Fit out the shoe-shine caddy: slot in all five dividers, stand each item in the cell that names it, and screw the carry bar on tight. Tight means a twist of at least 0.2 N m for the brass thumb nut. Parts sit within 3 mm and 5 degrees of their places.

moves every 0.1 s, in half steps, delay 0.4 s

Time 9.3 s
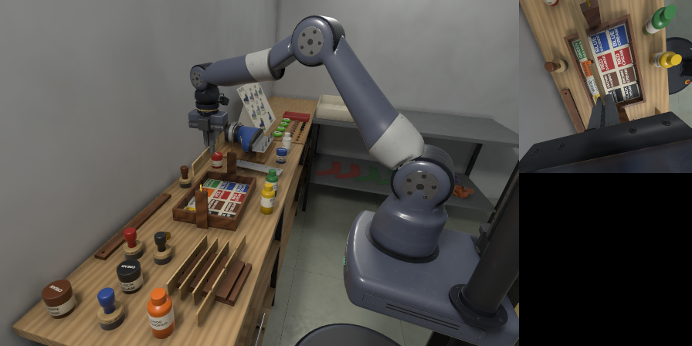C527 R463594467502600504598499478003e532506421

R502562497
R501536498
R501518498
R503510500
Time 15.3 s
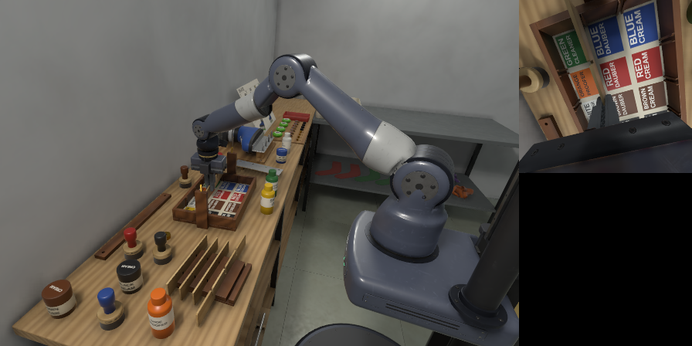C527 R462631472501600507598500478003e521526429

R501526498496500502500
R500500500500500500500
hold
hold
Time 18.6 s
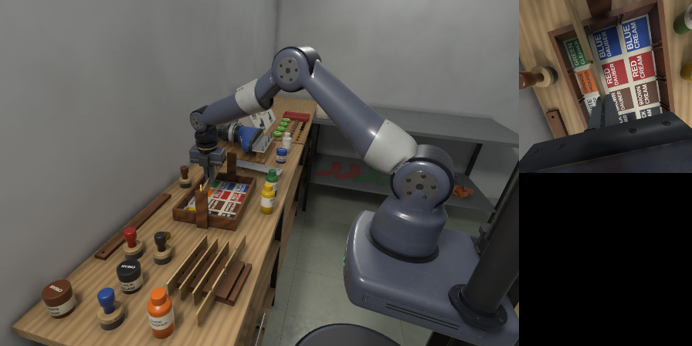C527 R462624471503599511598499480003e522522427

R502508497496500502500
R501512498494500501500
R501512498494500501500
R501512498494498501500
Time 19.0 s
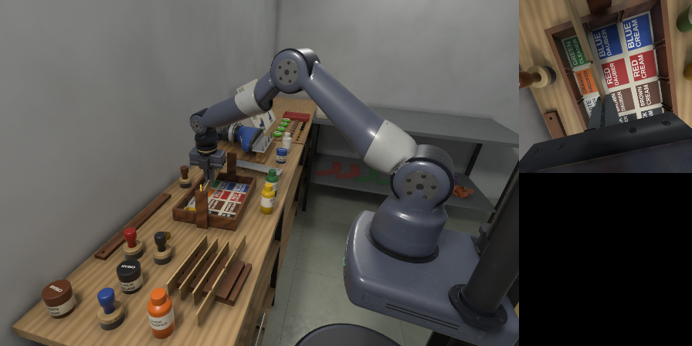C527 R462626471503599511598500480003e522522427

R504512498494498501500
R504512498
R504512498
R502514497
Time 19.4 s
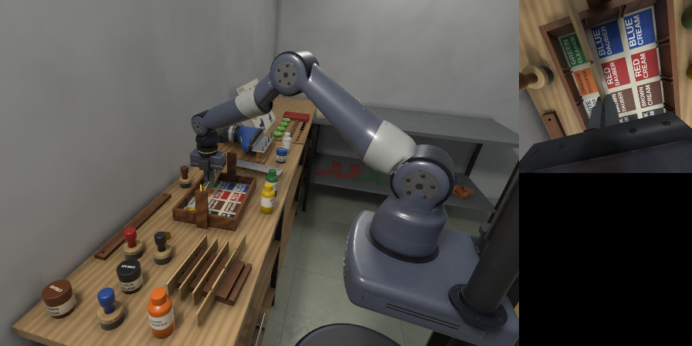C527 R462628472501600506598500480003e522524429

R502514497
R502516497
R502518497
R502518497
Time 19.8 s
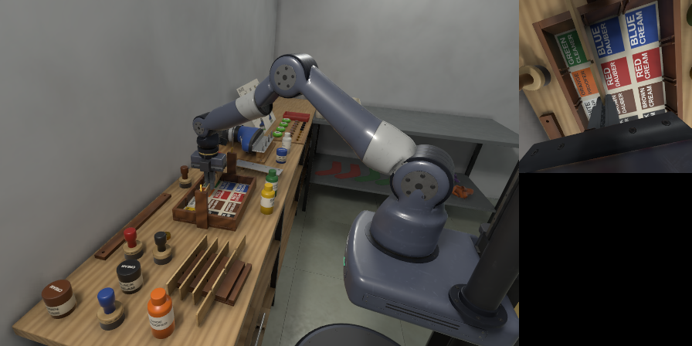C527 R462630472501600505598500480003e521526430

R501498498500500500500
hold
hold
hold
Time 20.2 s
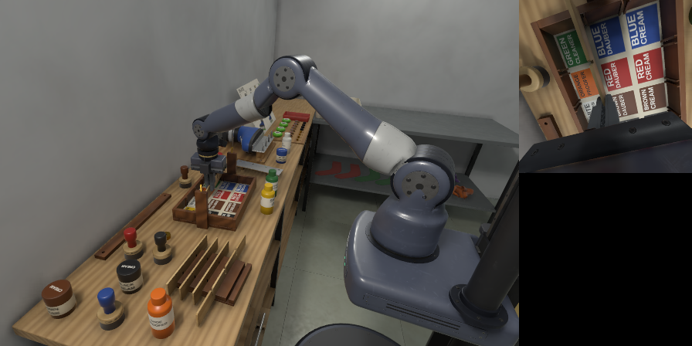C527 R462631472501600506598500480003e521527430

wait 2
R504502498497500500500
R504506495
R504512495
R504516495
R505520496496498499500
R506526495
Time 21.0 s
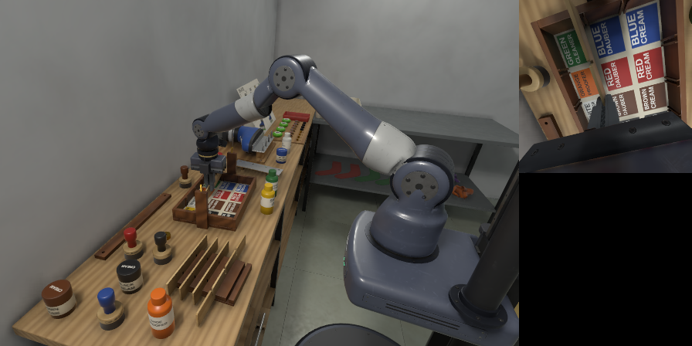C527 R462631472501600506598500480003e521526430

R500500500500500500500
R501498498
hold
hold
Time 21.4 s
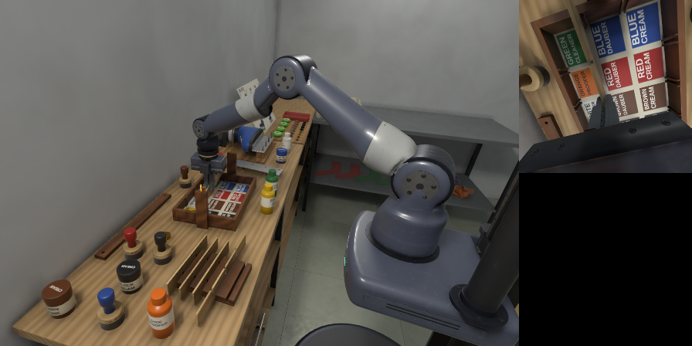C527 R462631472500600505598501480003e521527430

hold
hold
R504484498498500499500
R504470498
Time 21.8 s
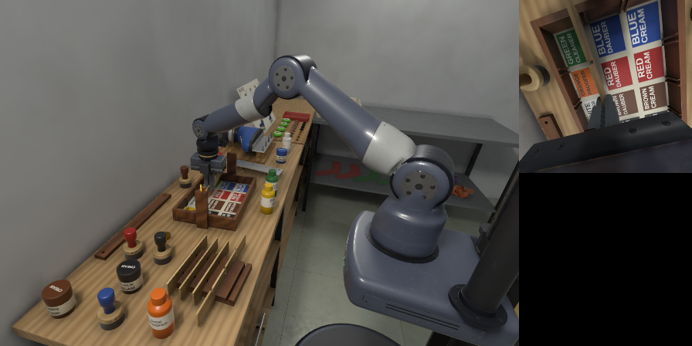C527 R462631472501600505598500480003e521526430

R503462500498498499500
R503462500
R503464500501498498500
R502468501506500499500
R502480501507500498500
R503492500507500498500
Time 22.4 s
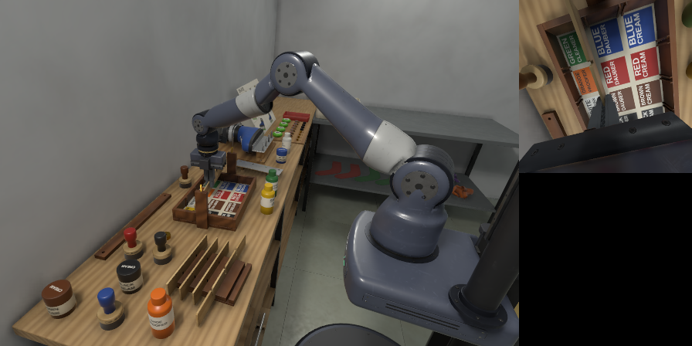C527 R462626471501600505598500480003e522524429

R503500500506500499500
hold
hold
hold
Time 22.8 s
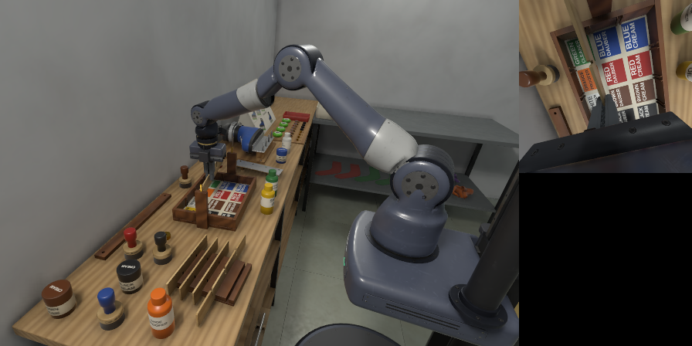C527 R462620472502600507598499481003e523521428

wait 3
R502500501502500501500
R502504501
R500508500502500501500
R500510500
R500510500
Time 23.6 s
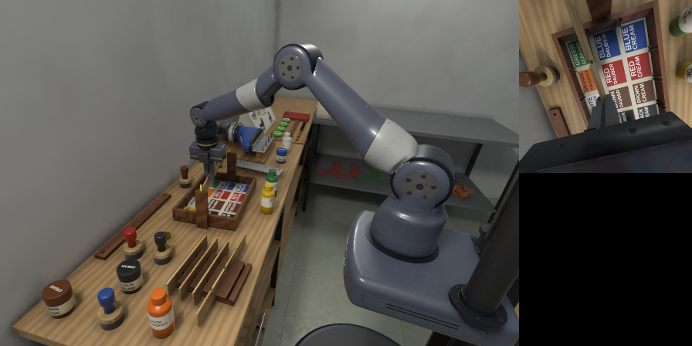C527 R462620472503599510598499480003e523520427

R501510498
R501510498
R501510498
R501508498
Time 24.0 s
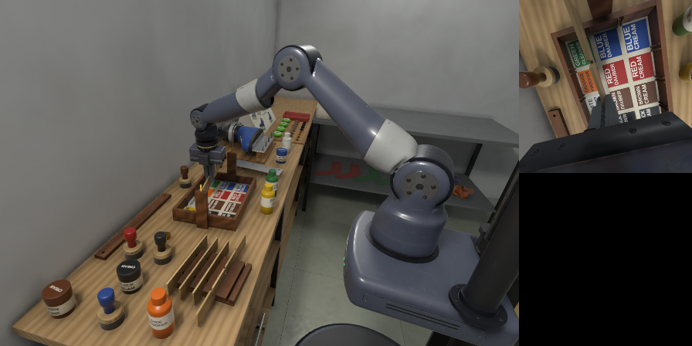C527 R462622472502599511598500480003e523521427

R501506496
R502506497499500502500
R503508500496500502500
R503510500494500501500
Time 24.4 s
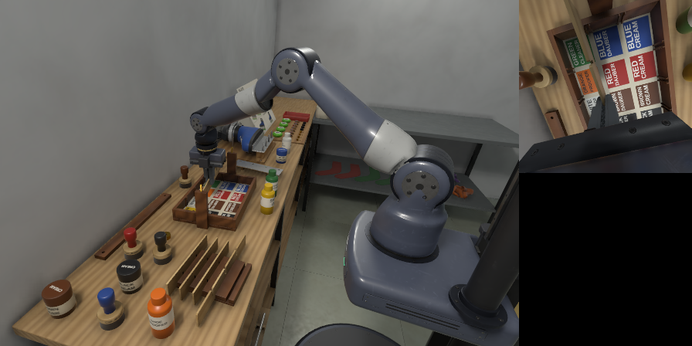C527 R462625472502599511598500480003e522522427

R503510500494500501500
R502510501493500502500
R502510501
R502510501
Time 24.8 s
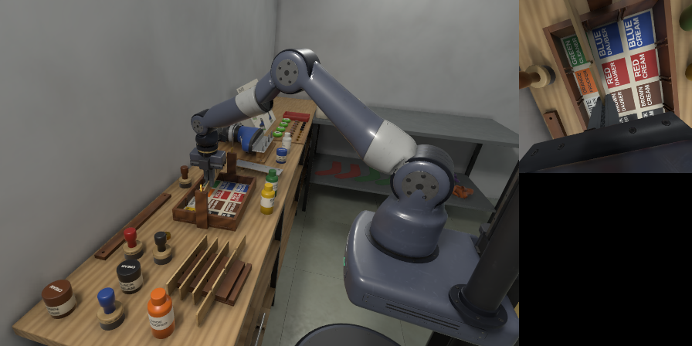C527 R462627471501600509598500480003e522523428

R503510500
R503510500
R501510498
R501510498
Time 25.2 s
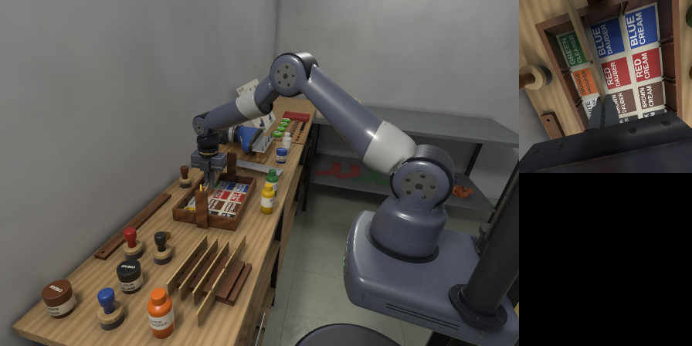C527 R462629472500600505598501480003e522525430

R502512497
R502516497
R501498498
hold
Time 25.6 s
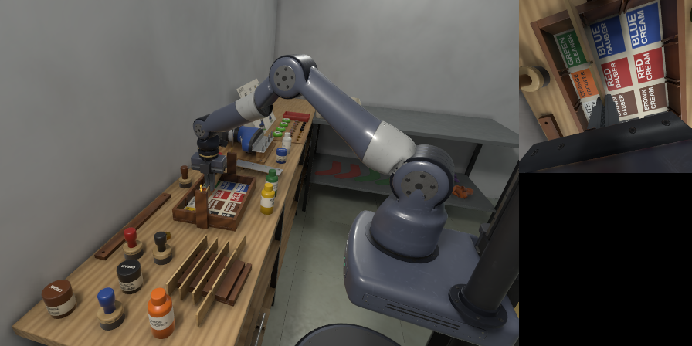C527 R462631472500600505598501480003e521526430

hold
hold
hold
hold
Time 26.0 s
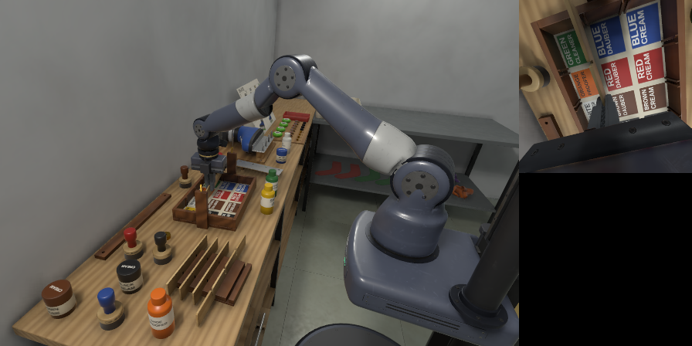C527 R462631472500600505598501480003e521526430

R502500497
R502504497
R502508497498498499500
R504514495
R504518495498500499500
R504524495
R504528495
R501500498500500500500
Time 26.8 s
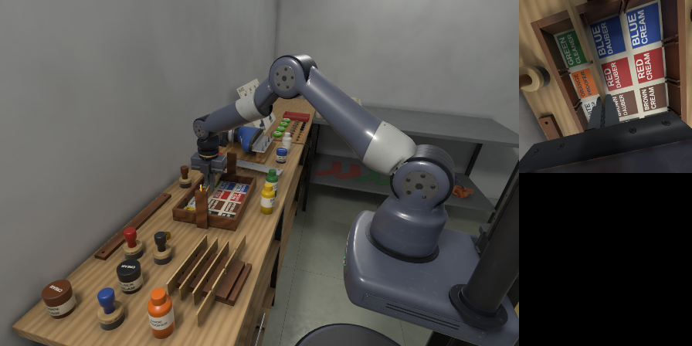C527 R462631472500600505598501480003e521526430

hold
hold
hold
R503498500
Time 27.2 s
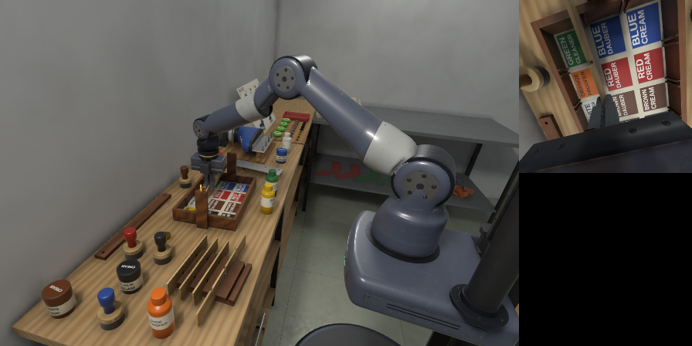C527 R462631472500600505598501480004e521527430

hold
R503490500498498499500
R504478498
R503466500
R503462500
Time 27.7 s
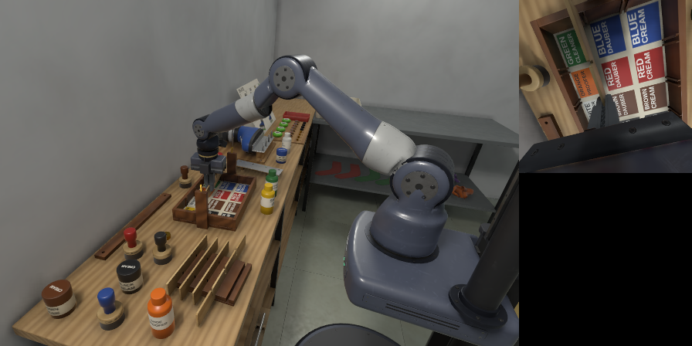C527 R462631472500600505598501480003e521526430

R502462501501500498500
R503464500504500498500
R503474500506500499500
R503486500506500499500
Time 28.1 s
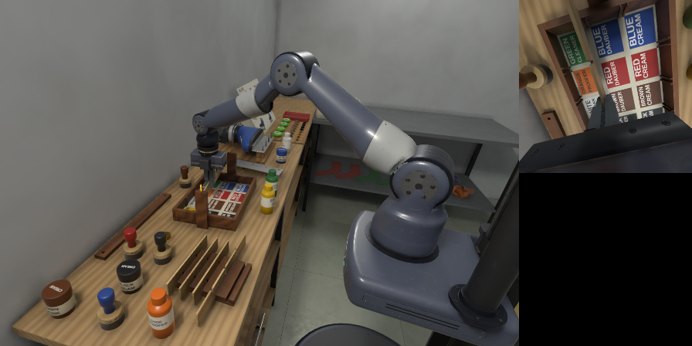C527 R462626472501600505598500481003e522524429

R502496501507500498500
hold
hold
hold
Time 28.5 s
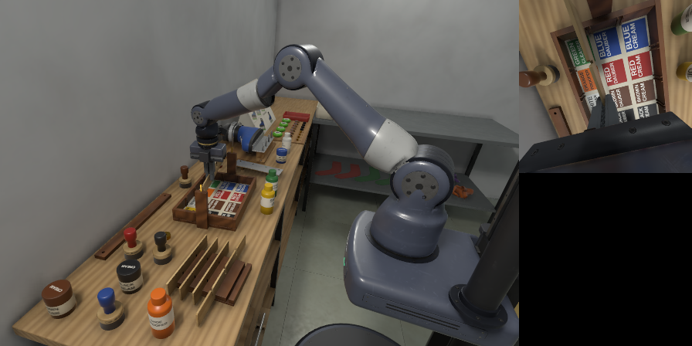C527 R462620472502600508598500481003e523520428

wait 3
R503502500502500501500
R501506498
R501508498
R501510498
R501510498502500501500
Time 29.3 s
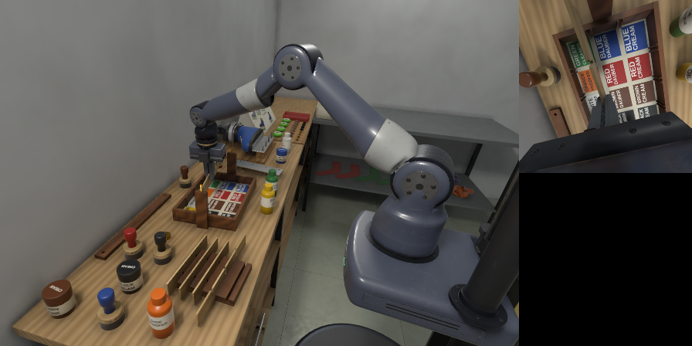C527 R462620472503599510598499481003e523520427

R501510498
R501510498
R501510498
R501510498
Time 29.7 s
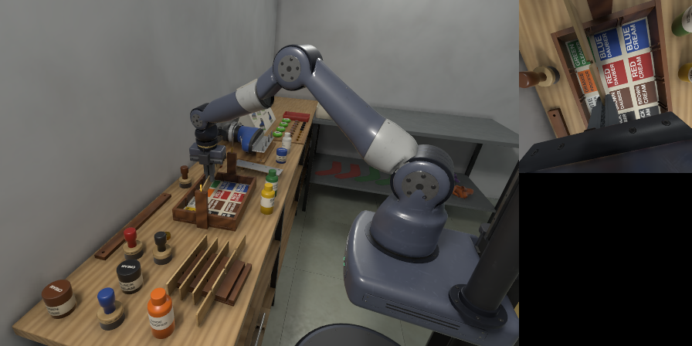C527 R462622472502599511598500481003e523521427

R502506497
R502506497499502502500
R501506498496502502500
R501510498494500501500
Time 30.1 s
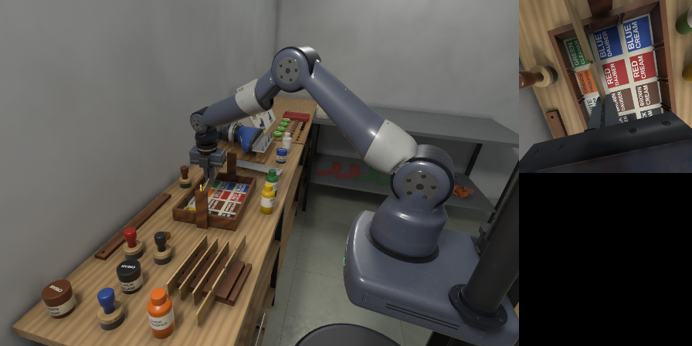C527 R462625472502599511598500481003e522522427

R500510500494500501500
R501510498493500502500
R501510498494500501500
R501510498
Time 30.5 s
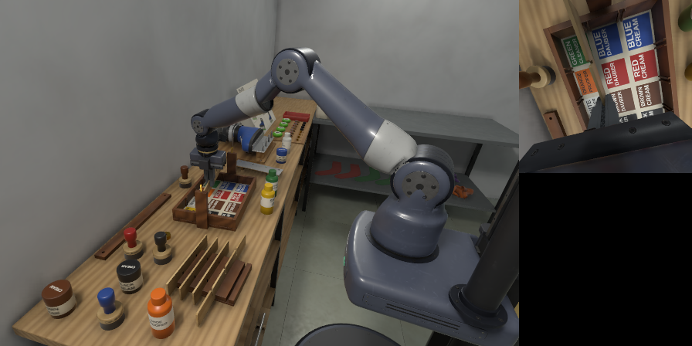C527 R462626471502600510598500480003e522523428

R501512498
R501512498
R501512498
R502512497
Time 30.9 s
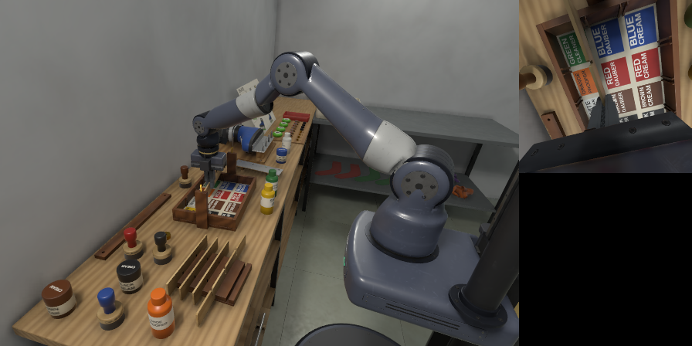C527 R462629472501600505598500480003e522525430

R502512497
R502516497
R501498498500500500500
hold
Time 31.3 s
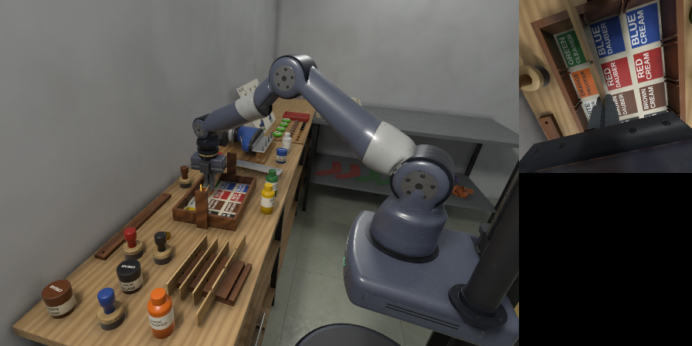C527 R462631472501600505598500480003e521526430

hold
hold
hold
R503498500
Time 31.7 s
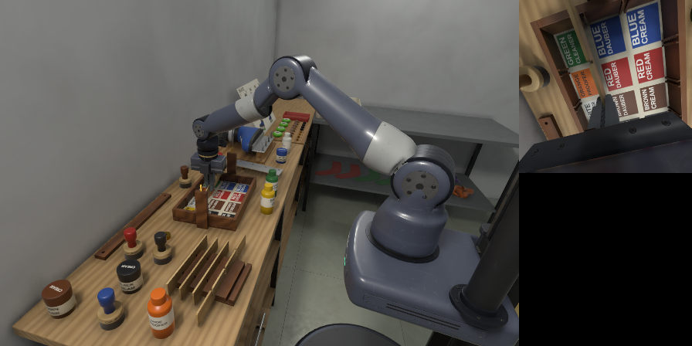C527 R462631472501600506598500480003e521527430

R504500498
R504504498
R504508498498498499500
R504514498
R506518499
R507524498
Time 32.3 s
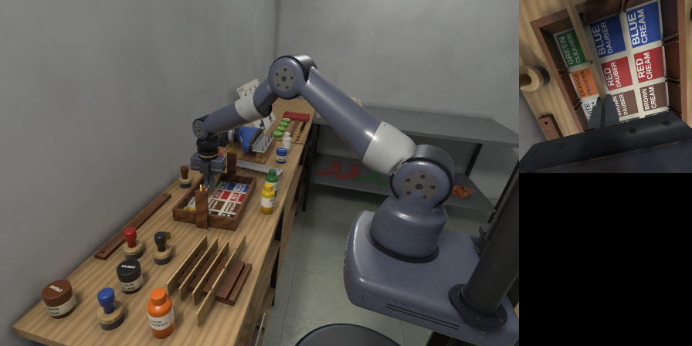C527 R462631472501600506598501480003e521526430

R507528498
R503500500500500500500
hold
hold
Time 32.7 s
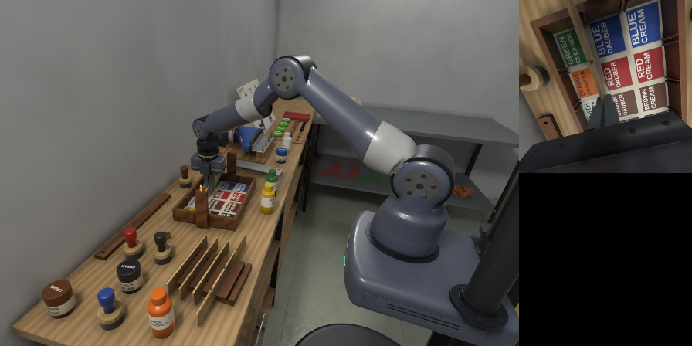C527 R462631472500600505598501480003e521527430

hold
hold
hold
R504486498498498499500
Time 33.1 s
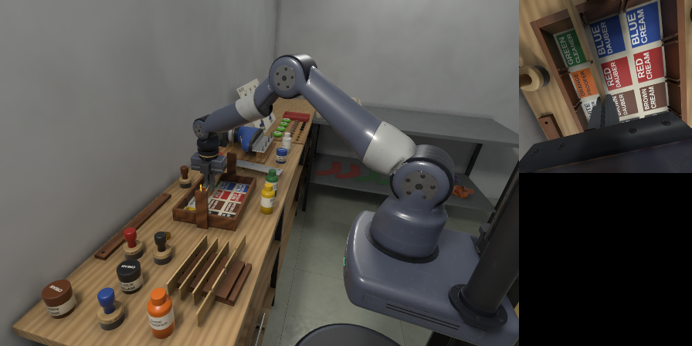C527 R462631472500600506598501480003e521526430

R504472498497498498500
R503460500
R503460500
R502462501503500500500
R502470501506500499500
R502480501506500499500
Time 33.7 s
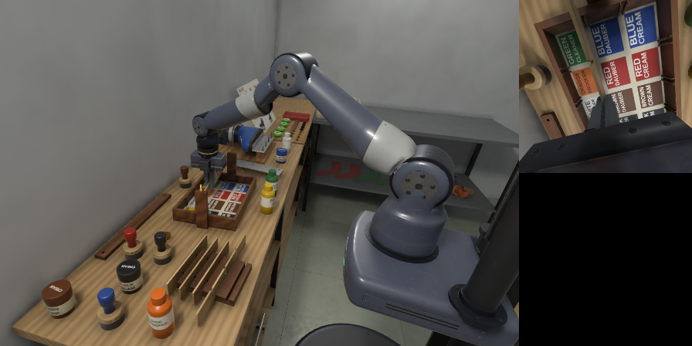C527 R462628471501600504598500480003e522525430

R502492501507500498500
R502498501506500499500
R501498498503500500500
R503498500
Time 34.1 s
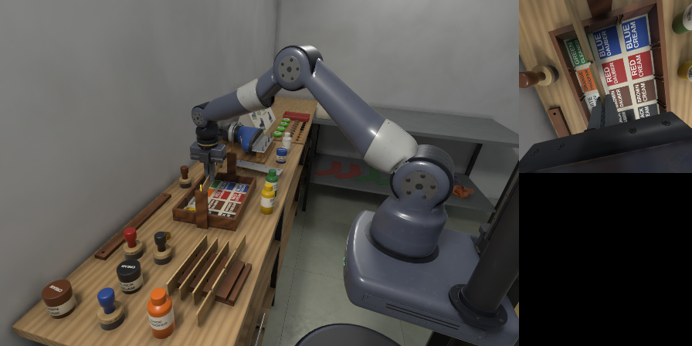C527 R462621472502600507598500481003e523521428

hold
hold
hold
hold
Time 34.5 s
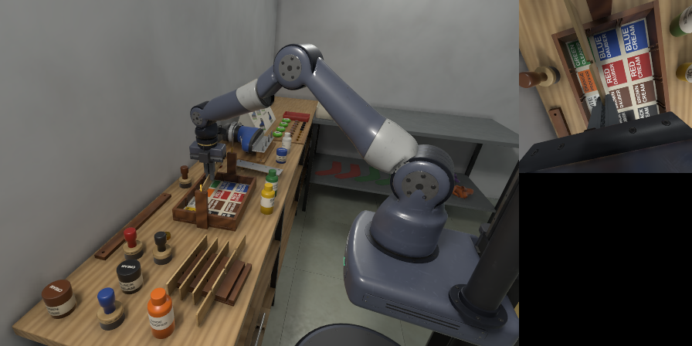C527 R462620472503599510598499481003e523520427

hold
R501500498495502504500
R501502498488502506500
R501502498486502505500
R501500498488502503500
R501498498492502501500
R501498498
hold
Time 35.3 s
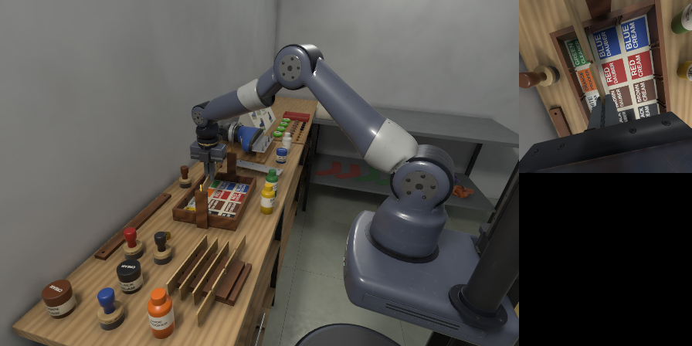C527 R462621472501600506598500480003e524520428

hold
hold
hold
hold
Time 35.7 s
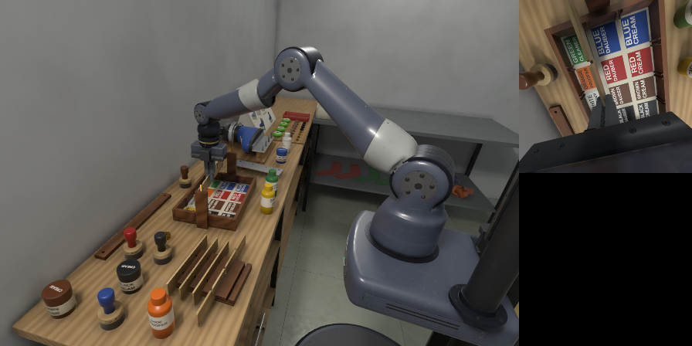C527 R462621472499600500598500479003e524522430

hold
R503500500
R501506498497502500500
R501510498
R501510498
R501510498
R501510498
R501510498
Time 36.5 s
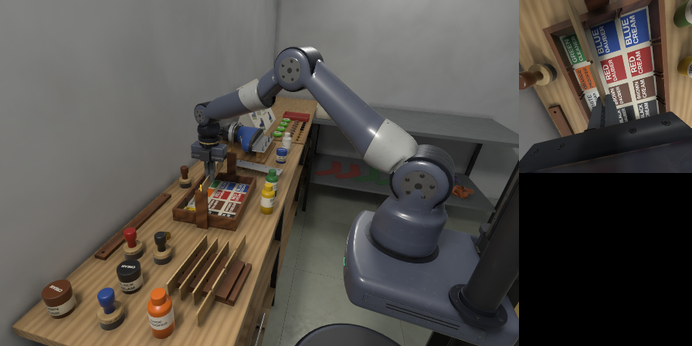C527 R462622471499600499598500478003e524522430

R501510498
R501508498
R502506497
R501506496
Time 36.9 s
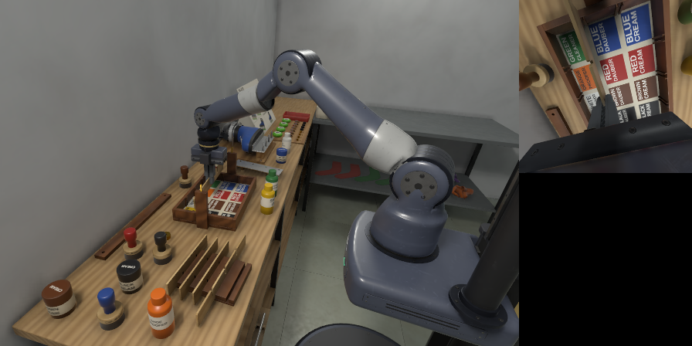C527 R462624471499600498597500478003e523524431

R501506498497500500500
R502508501492500501500
R502510501492500501500
R502510501493500502500
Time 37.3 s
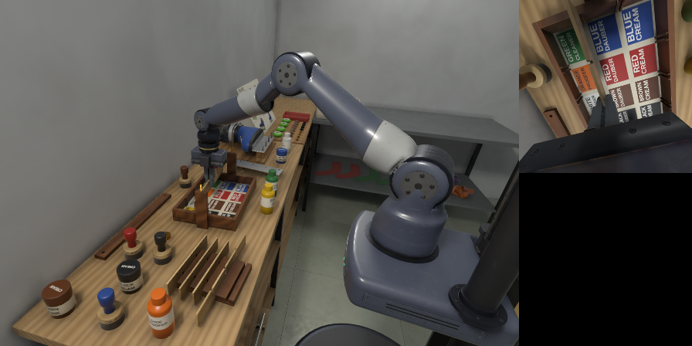C527 R462626471499600498598500478003e523525431

R502508501496500502500
R502508501
R503510500
R503510500
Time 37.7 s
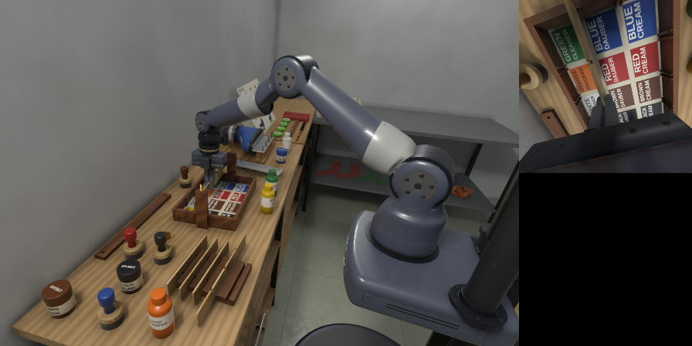C527 R462629471499600494598500478003e522527432

R503510500
R501510498
R501510498
R500510500
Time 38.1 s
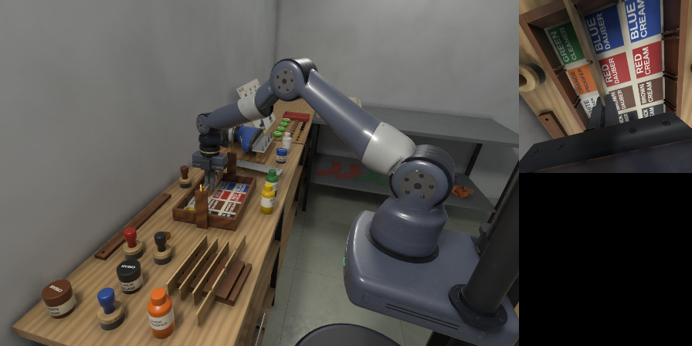C527 R462631471498600492598500478003e522528433

R502510501
R503510500
R501508498
hold
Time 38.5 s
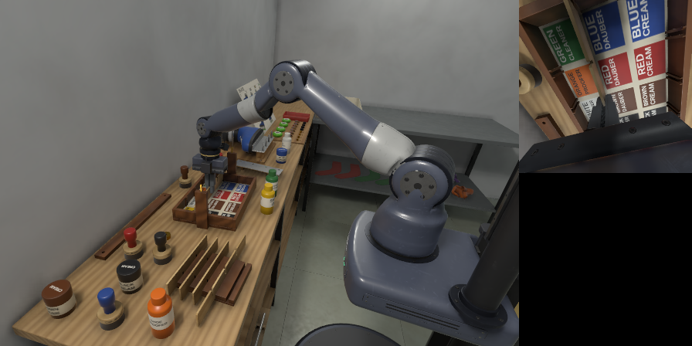C527 R462633471498600492598500478003e521530434

hold
hold
R503500500500500500515
hold
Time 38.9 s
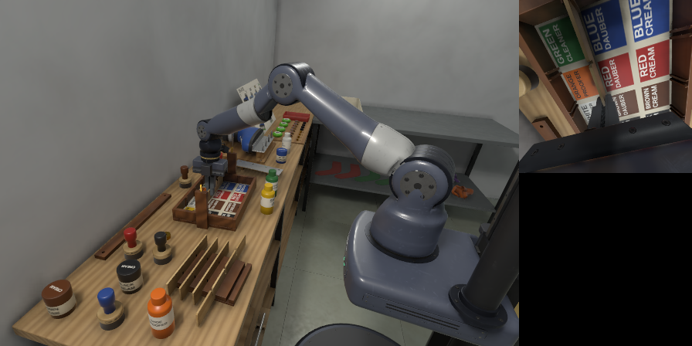C527 R462636471498600493598500478003e521531434

hold
hold
hold
hold
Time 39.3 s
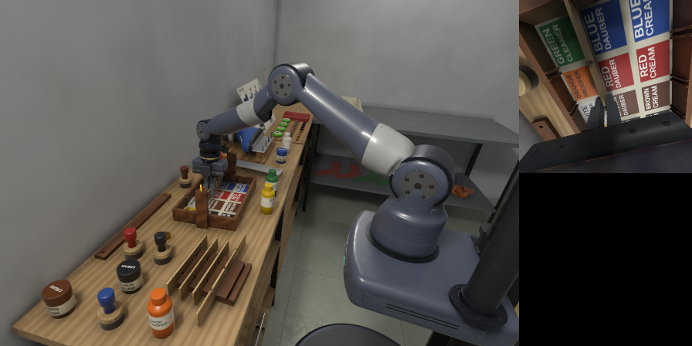C527 R462636471499600493598500478012e521531434

R500474500
R500446500
R503416500
R503400500
R502388497
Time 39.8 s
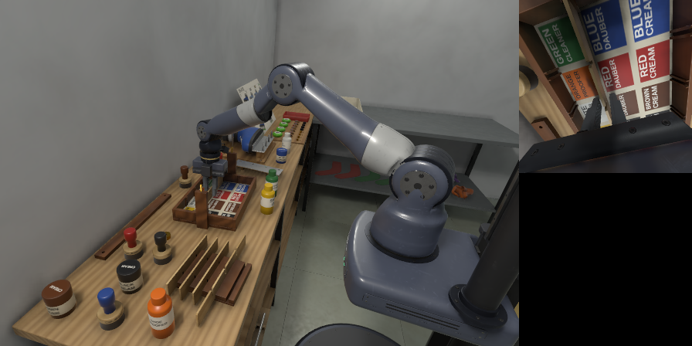C527 R462636471499600493598500478018e521531434

R504392488500500500504
R511414454500502500500
R521442421
R525466402501504498500
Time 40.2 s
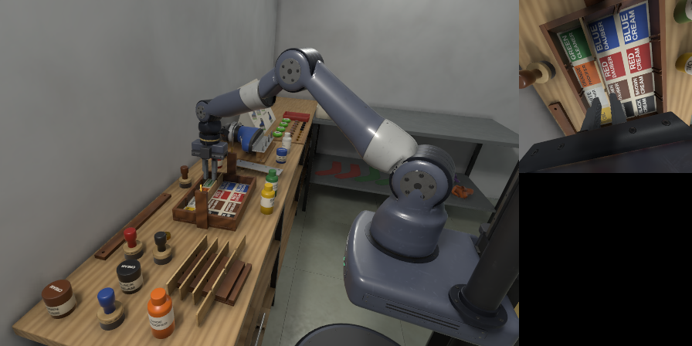C527 R462617471498600493598500478018e525522432

R527484396503504500500
R526496393503504500500
R526500393501504498500
R527502391501504498500
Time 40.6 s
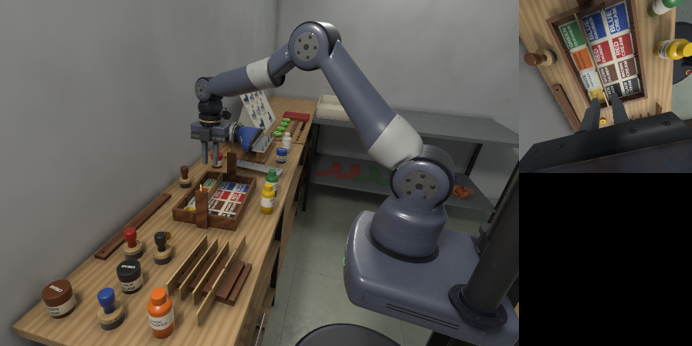C527 R465600459498600493597500477022e531509424

R528504394
R528504394501502498500
R528504394503504500500
R528504394503504500500
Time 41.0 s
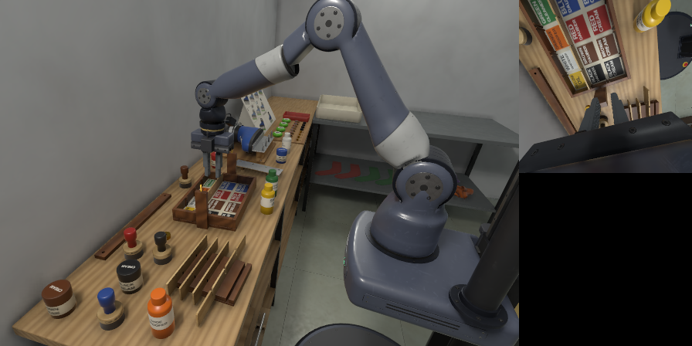C527 R470600436499600495596500474022e536498411

R526504393501504498500
R526508393501504498500
R526514397
R525528402500504500500
